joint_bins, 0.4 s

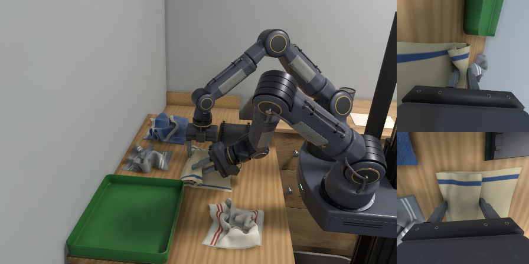R joints -24 54 -10 79 -14 54 -62, 538 -50 16, 0 0 -100, -100 1 0, 78. L joints -3 52 19 122 -146 62 48, 538 73 30, 86 -1 -51, 51 -1 86, 18. Torso joints 485. Base. Camera 418 1105 706, 10 -88 -46, -99 -13 2

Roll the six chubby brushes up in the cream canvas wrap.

128 128 128 128 128 128 128 181 128 128 128 127 128 127 127 74 128 128 128 128
